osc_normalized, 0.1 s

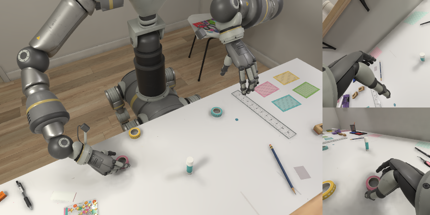R 504 -342 27, -23 60 -77, 93 36 0, 41, tips 13 3 104, 13 76 105, 5 37 63, -8 34 56, -18 33 50. L 597 26 282, 0 0 -100, -100 0 0, 81, tips 13 10 103, 18 -89 104, 3 -90 105, -11 -90 102, -24 -88 86. Camera 968 -379 711, -64 29 -71, 46 88 -6

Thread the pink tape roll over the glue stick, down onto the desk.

[0.002, -0.002, -0.032, 0.000, 0.000, 0.000, -0.02, 0.000, 0.000, 0.000, 0.000, 0.000, 0.000, 0.000, 0.000, 0.000, 0.000, 0.000, 0.000, 0.000, 0.000, 0.000, 0.000, 0.000, 0.000, 0.000, 0.000, 0.000, -1.00, 0.000, 0.000, 0.000, 0.000, 0.000, 0.000, 0.000, 0.000, 0.000, 0.000, 0.000, 0.000, 0.000, 0.000, 0.000]
